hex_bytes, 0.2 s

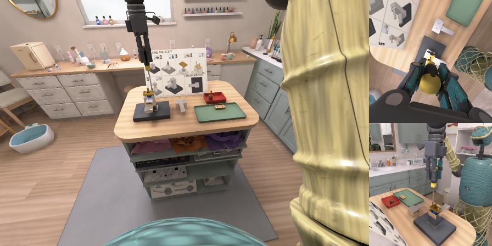R -175 156 635, 0 100 0, 27 0 -96, 31. Base. Camera 463, -1 65 76, 100 2 0

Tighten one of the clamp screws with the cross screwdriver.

8028017FB7F87FC310D02800800800
